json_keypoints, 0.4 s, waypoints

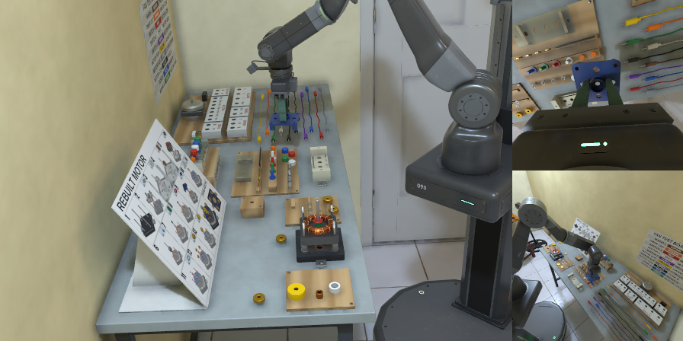R 206 -526 137, 0 -1 -100, -82 -57 0, 30. Base. Camera 1355 616 826, -58 -66 -47, -71 70 -9
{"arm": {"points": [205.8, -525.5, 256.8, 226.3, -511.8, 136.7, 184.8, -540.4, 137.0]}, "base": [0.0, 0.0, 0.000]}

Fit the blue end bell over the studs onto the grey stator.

{"arm": {"points": [294.5, -411.9, 273.5, 311.3, -400.1, 153.5, 278.4, -425.1, 153.6]}, "base": [-0.2, -0.1, 0.000]}
